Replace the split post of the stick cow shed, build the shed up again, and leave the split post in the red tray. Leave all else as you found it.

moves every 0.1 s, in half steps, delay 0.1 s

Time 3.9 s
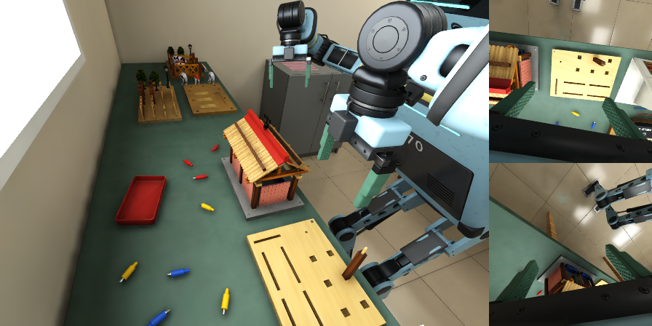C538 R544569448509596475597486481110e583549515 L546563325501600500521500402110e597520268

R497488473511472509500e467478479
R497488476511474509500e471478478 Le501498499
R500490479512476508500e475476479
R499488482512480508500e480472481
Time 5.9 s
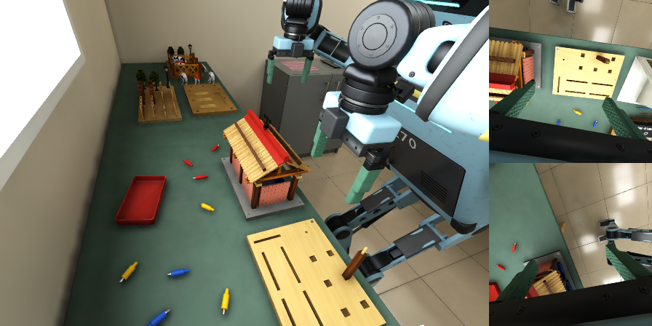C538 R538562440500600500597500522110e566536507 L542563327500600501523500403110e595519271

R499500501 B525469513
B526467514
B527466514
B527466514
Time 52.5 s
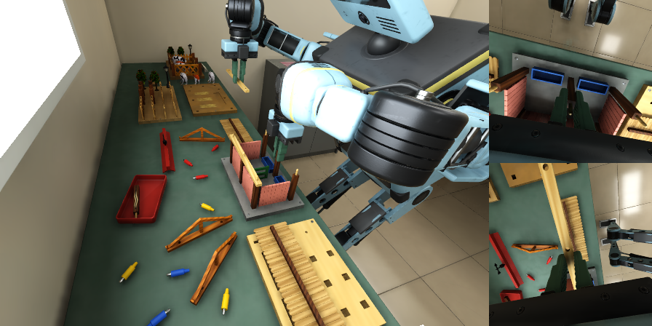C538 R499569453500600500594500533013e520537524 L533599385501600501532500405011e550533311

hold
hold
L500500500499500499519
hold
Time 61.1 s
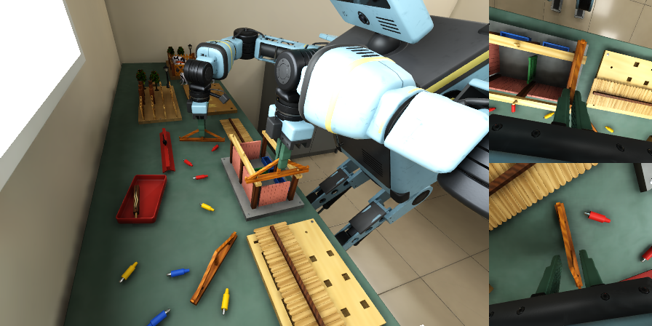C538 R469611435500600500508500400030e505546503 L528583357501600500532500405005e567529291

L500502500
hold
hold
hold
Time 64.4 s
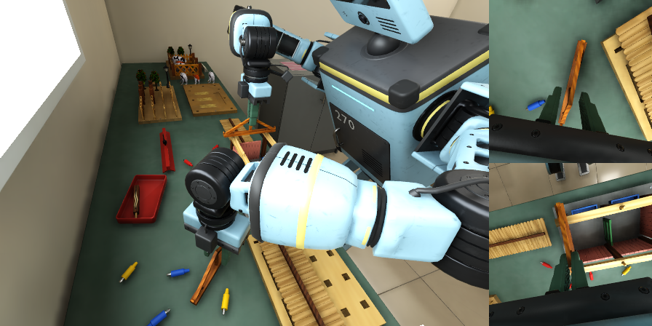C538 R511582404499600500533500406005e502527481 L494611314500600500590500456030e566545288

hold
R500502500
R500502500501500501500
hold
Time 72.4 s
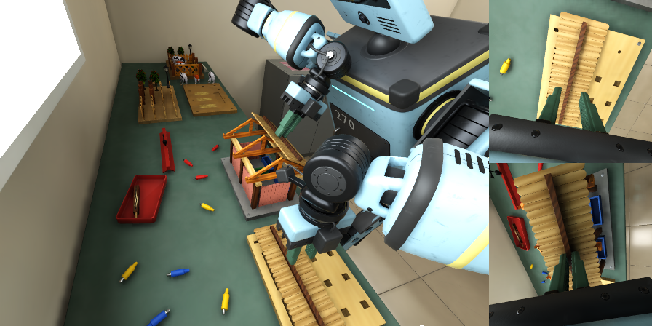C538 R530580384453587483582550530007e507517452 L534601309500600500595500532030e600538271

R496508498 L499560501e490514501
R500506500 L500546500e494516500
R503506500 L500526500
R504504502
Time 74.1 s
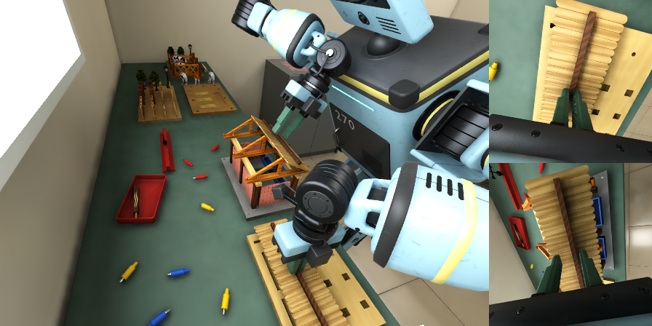C538 R529576385454587483582548530030e507515457 L533606309500600500595500532007e599540271

R415452523505500485500 L491392519502500496500e485452514
R401484525506500483500 L491392522503500494500e481448518
R397516527506500483500 L489392524502500493500e479450519
R398536525505500485500 L489394526502500493500e471454524
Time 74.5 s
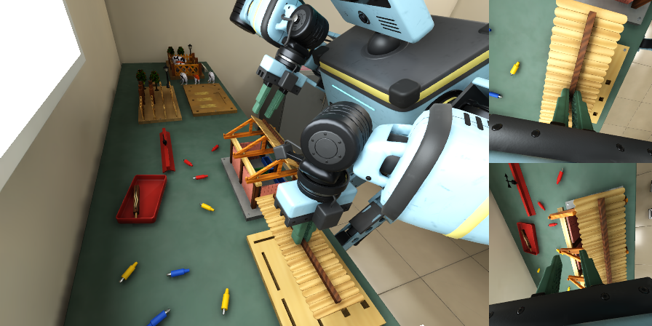C538 R510567390464593487587538531030e504521472 L532584313503600501595497532007e595529274

R401548525505500485500 L483400540503500492500e459452532
R403552524506502486500 L476412557505500487500e444452543
R404554523505502487500e491538517 L468440575505500485500e427460553
R406554524503500486500e492536512 L461470590507500480500e417470563
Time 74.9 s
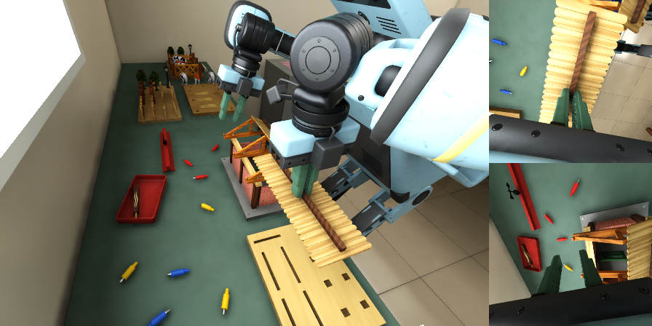C538 R491576395474596491591527532030e501529477 L528565321509600503594490532007e588521280

R406554524505500485500e491540502 L457498599507500478500
R406556524505500485500e492536491 L459518600507500478500
R404554523503500486500 L459530597508500479500
R406550521503500486500 L459530597509500481500
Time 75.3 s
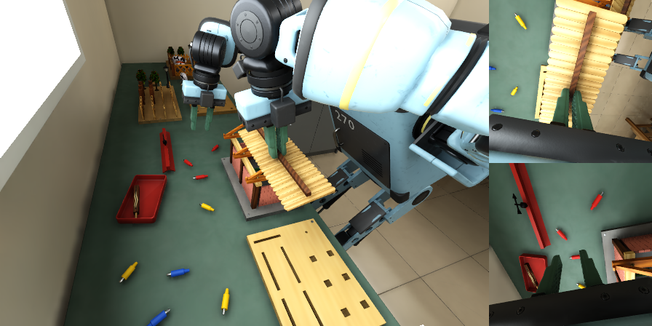C538 R468590401487599495593514533030e499538477 L518563345527596508591472531007e565519299

R410552520505500487500 L459530594508500479500
R414548519505500487500 L461528590507500480500
R427540518503500489500 L465532589508498482500
R443532512503500492500 L468534586506498483500
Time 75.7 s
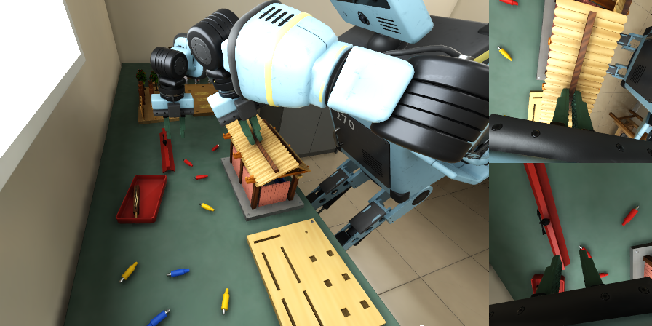C538 R448600406497600499594503533030e498546466 L510570365542590514585456529007e549526317

R467518506 L484538566505500487500e468526562
R489506500 L505540538
L512528513501500499500
R502498496500500500500 L507512502
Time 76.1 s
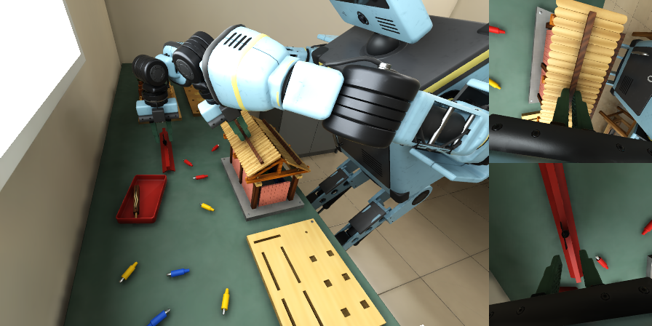C538 R442604408500600500594500533030e498548461 L507577377548586516581449528007e545530325

hold
hold
R500516500 L501504501
R500532500 L504508502500502503500
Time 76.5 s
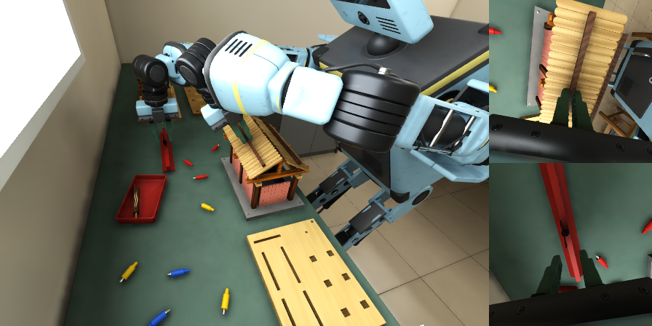C538 R442604407500600500594500533030e498549460 L508579377548586517581449528007e545531324

R500544500500502500500 L506510500
R500546500 L504508502
R500542500e500514497 L504508502
R500530500 L500506500
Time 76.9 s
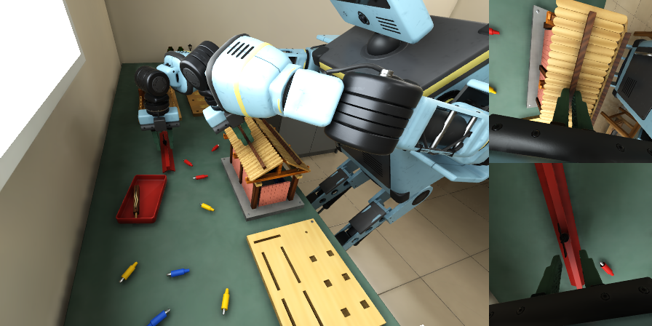C538 R442613407500600500595500532030e498553460 L509581378548586516582450527007e545531323

R500514500 L497504500
L496504498
hold
hold
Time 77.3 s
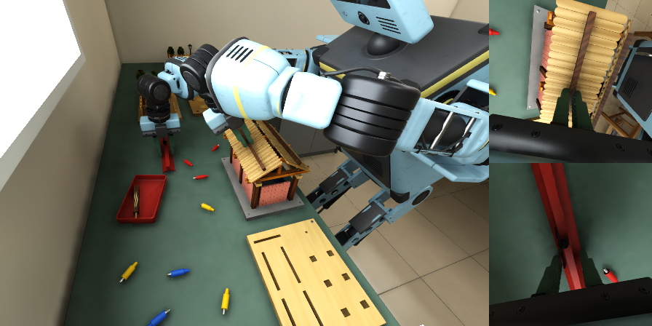C538 R442616407500600500595500532030e498554460 L508582377548586516582450527007e545532323

hold
R500500500500500500477 L500502500500500500523
hold
hold
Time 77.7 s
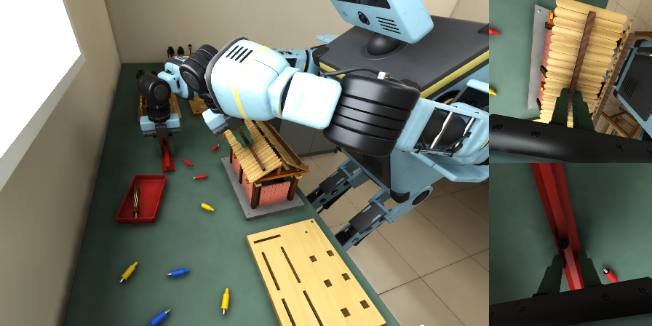C538 R442616407500600500595500532020e498554460 L508582377548586516582450527017e545532323

hold
hold
hold
R500488500 L500488492499500501500
R501468499 L500470476498500504500
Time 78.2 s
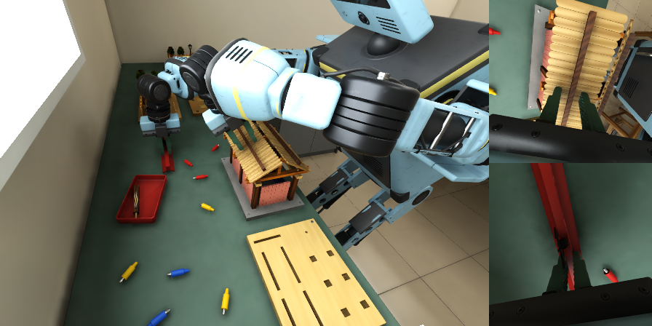C538 R442616407500600500595500532010e498553460 L509582377548586516582450527030e545531323

R517444492 L516460450497500511500
R545430481501500501500 L542466421494500517500
R566426469 L560470402493500520500
R578430464e500456524 L565472397493500522500e588464392
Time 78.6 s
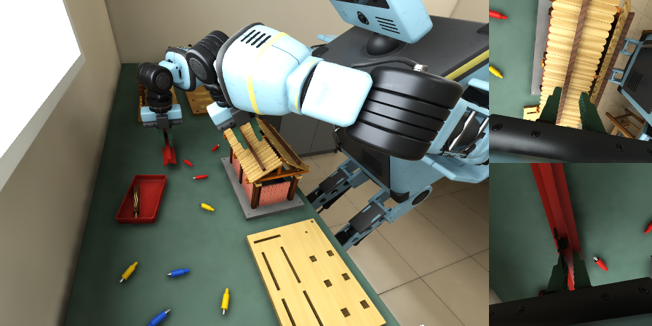C538 R448604404499600500595501532010e498546465 L514575364539591513586459529030e556524307

R584434464 L564474398493500522500e596470401
R585434466500500500500 L564478398492500521500e602482410
R587436461 L565486397492500521500e607496416
R588440460500498500500 L567490395492500521500e612508421
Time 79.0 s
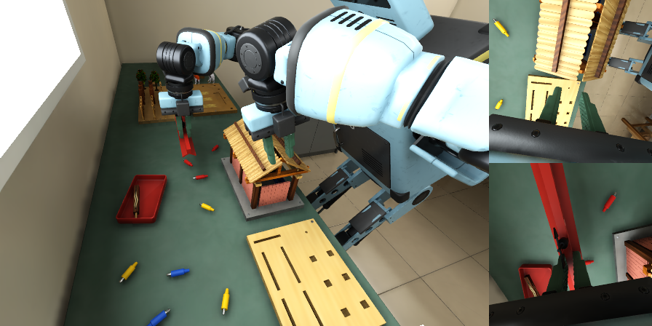C538 R464591398499600500595501532010e499539468 L526570345525596509592474530030e572520291

R590444459 L567492395492500521500e618516430
R592448459 L564496395492500521500
R595456459 L558500406493500520500
R597460458 L547500424494500517500
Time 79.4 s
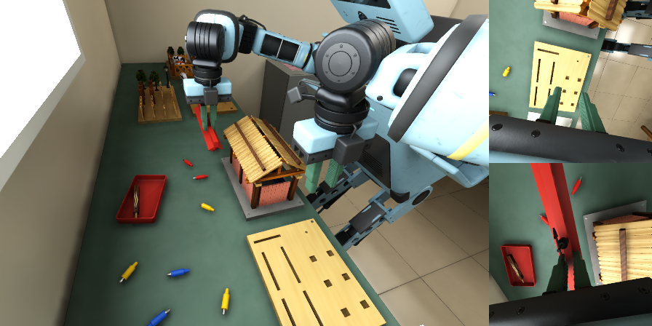C538 R486578388498600499595502532010e500531464 L542568320506600503595493532030e604526273

R595466456500500500500 L532500452495500510500
R598470456e516466455 L514498479
R598474456
R597476458500500500500
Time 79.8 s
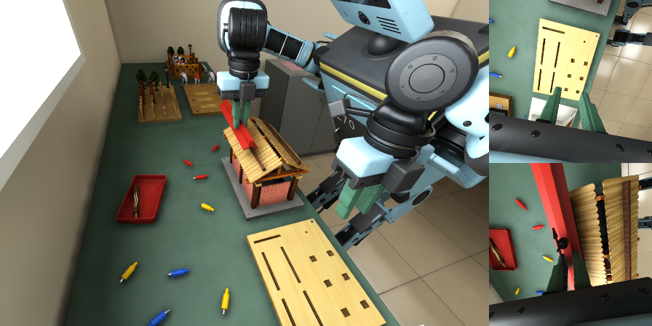C538 R508571378498600499595502532010e504524454 L548568311500600500595500532030e611530270

R578494464
R546522477
R519532491
R504518499500500500500
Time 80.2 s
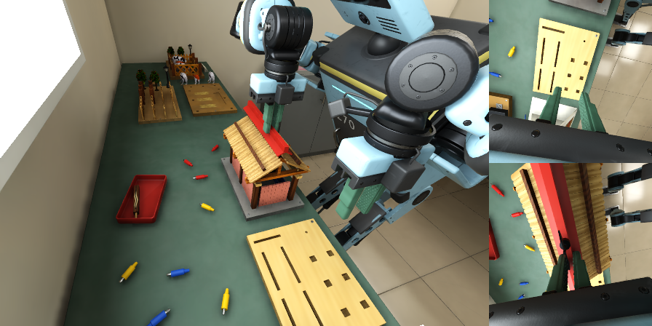C538 R522571372498600499595502532010e506523448 L548568311500600500595500532030e611530270

hold
hold
hold
R497506500500498500500
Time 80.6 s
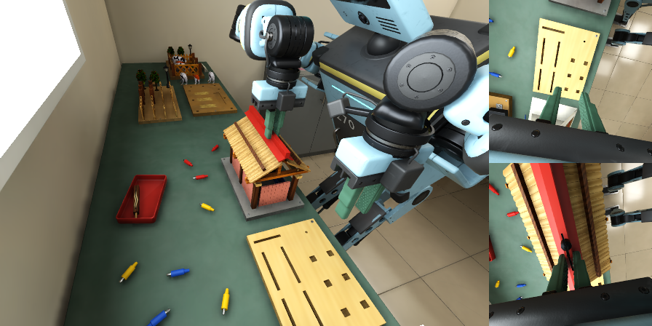C538 R522573372498600499595502532010e505524448 L548568311500600500595500532030e611530270

R497512500
R499512501
R500508500
R500506500
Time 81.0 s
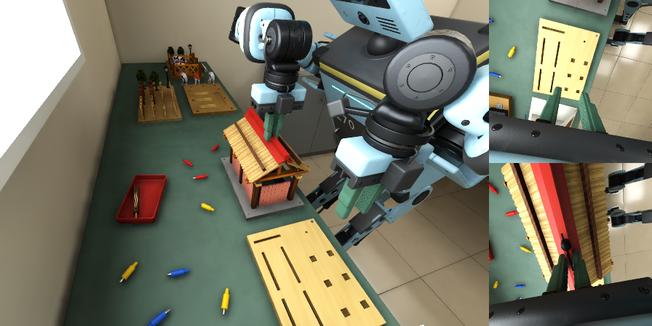C538 R522575372498600499594502533010e505526448 L548568311500600500595500532030e611530270

R500506500
hold
hold
hold
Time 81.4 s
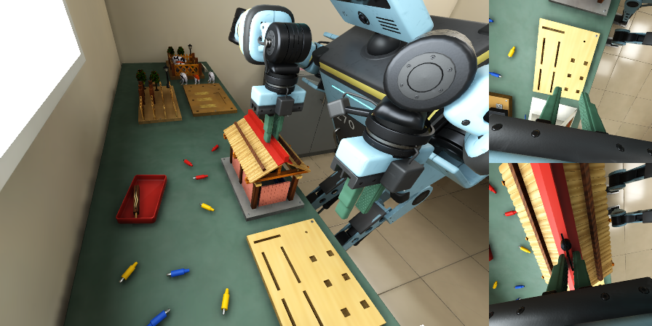C538 R522576372498600499594502533010e505526448 L548568311500600500595500532030e611530270

R500502500501500499520
hold
hold
hold
R498492507
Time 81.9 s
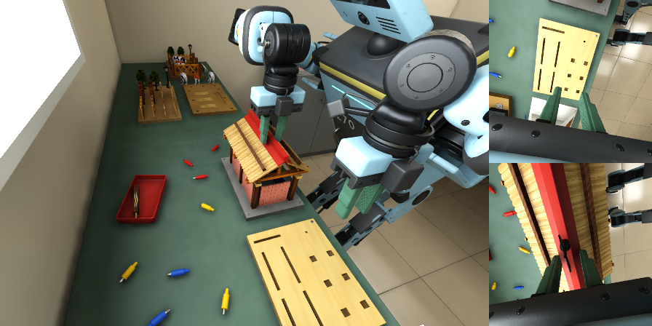C538 R522576372499600499594501533030e505526448 L548568311500600500595500532030e611530270

R493478520
R489476532501500501500
R487486539e496488537
R489496532e496492534
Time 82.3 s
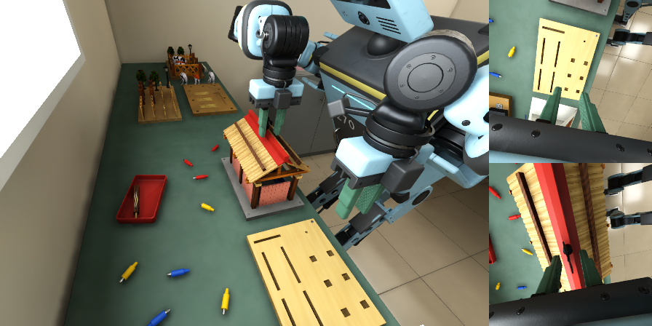C538 R520573377498600500594502533030e504524453 L548568311500600500595500532030e611530270

R494500517
hold
hold
hold
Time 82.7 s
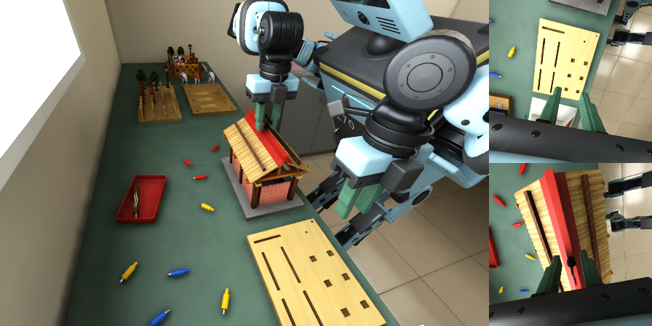C538 R519572380498600500594502533030e504524456 L548568311500600500595500532030e611530270

R500500500500500500480
hold
hold
hold
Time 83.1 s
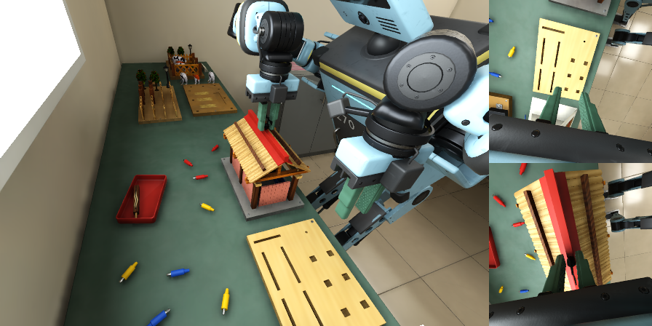C538 R519572380498600500594502533012e504524456 L548568311500600500595500532030e611530270

R500500500499500499500
R500500500496500498500
R499500501493500498500
R499500501492500497500
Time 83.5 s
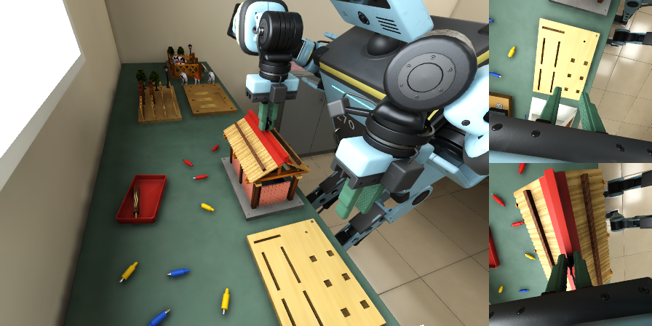C538 R519572380499600499594502533012e503524456 L548568311500600500595500532030e611530270

R500500500493500498500
hold
hold
R500500500500500500518
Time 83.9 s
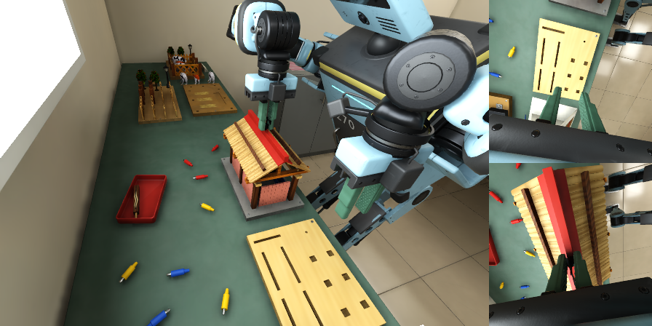C538 R519572380500600494594502533012e503526459 L548568311500600500595500532030e611530270

hold
hold
hold
R500496500
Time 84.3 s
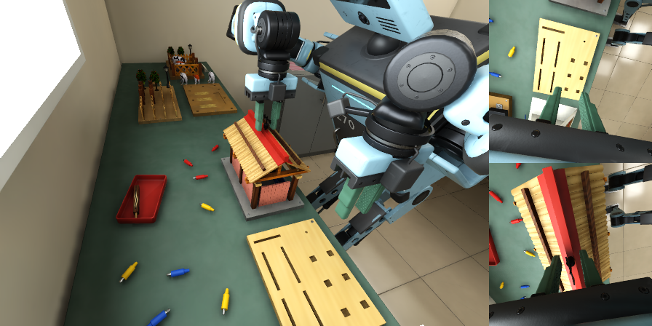C538 R519573380500600494594502533030e502526459 L548568311500600500595500532030e611530270

R500478503
R500456508
R497448530501500499500
R493450558
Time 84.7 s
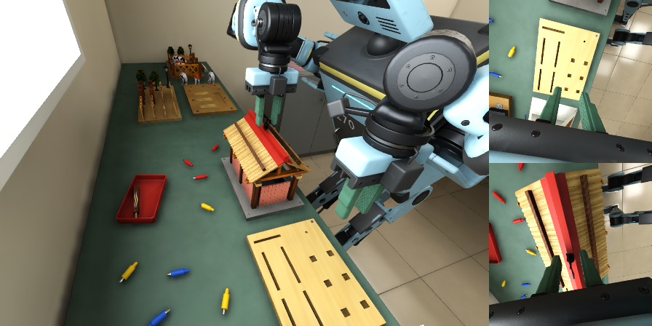C538 R519568381500600494594502533030e503524459 L548568311500600500595500532030e611530270

R489460586503500500500e504482575
R487470604506500500500e505490591
R485478611507500502500e507498594 L500500500
R485480608506500500500e511504595
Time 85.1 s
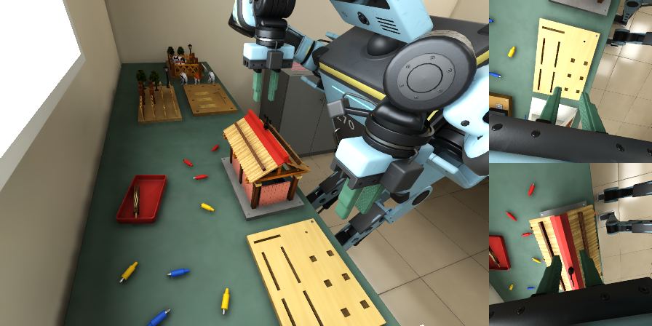C538 R516558400500600497594501533030e504521480 L548568311500600500595500532030e611530270

R489482589506500500500e514502577
R493486566e513502556
R497492535
R498500513
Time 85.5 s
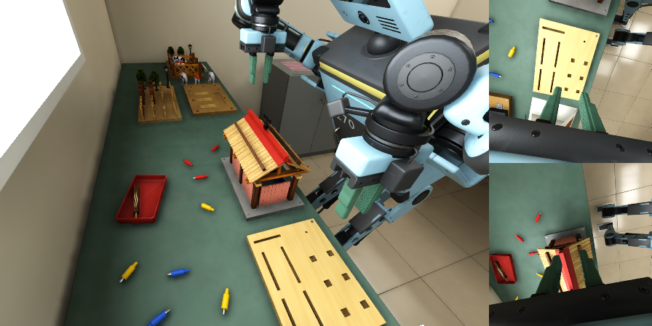C538 R514555418500600499595501533030e507521493 L548568311500600500595500532030e611530270

hold
hold
hold
hold
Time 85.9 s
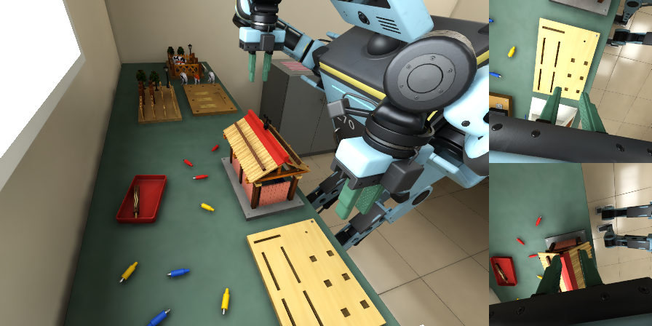C538 R514555418500600500594500533030e507521493 L548568311500600500595500532030e611530270

hold
hold
hold
hold
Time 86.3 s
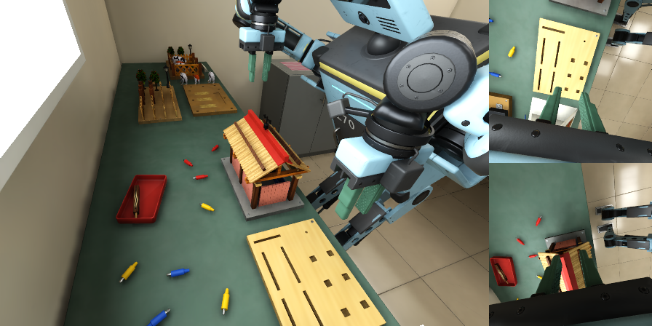C538 R514555418500600500595500533030e507521493 L548568311500600500595500532030e611530270

hold
hold
hold
hold
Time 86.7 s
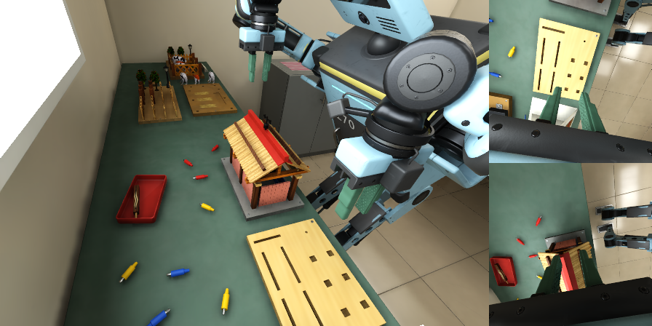C538 R514555418500600500595500533030e507521493 L548568311500600500595500532030e611530270

done
